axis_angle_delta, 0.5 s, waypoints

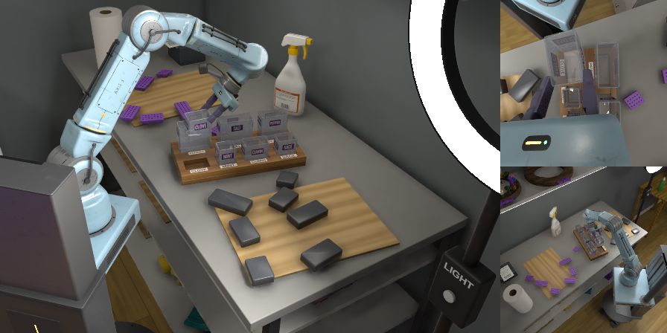R 366 -263 197, -38 61 -70, 80 60 9, 46. Base. Camera -869 -665 936, 79 17 -59, 23 -97 3

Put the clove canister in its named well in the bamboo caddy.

position: -1.9 -0.1 -7.7; rotation: -0.18 0.86 -0.49 12.3; gripper: 4.2
base: 0.0 0.0 0.0
